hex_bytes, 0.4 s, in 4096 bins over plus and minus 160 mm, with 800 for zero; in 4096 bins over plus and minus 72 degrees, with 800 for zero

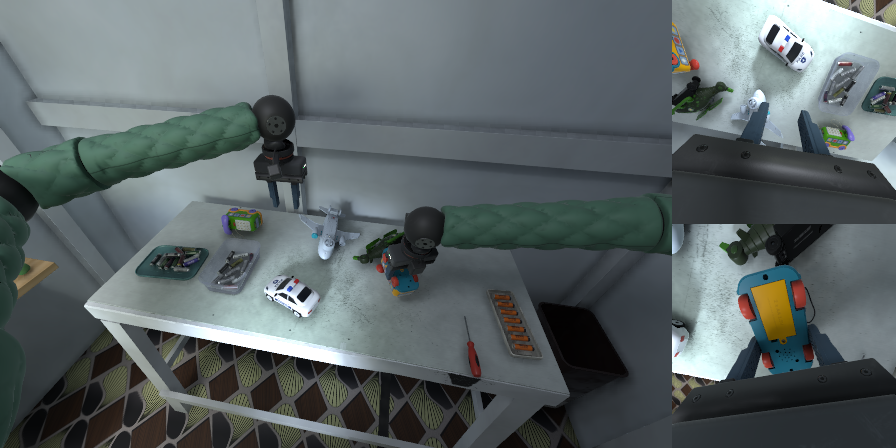R 177 569 483, -4 97 24, 98 -1 22, 64. L -126 396 565, 1 100 0, -99 1 16, 42. Base. Head 9 39. Camera 687, 0 64 77, 100 0 0

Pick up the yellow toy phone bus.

93C7583367F17AB8818108068007FC8008008009E2800800800800800
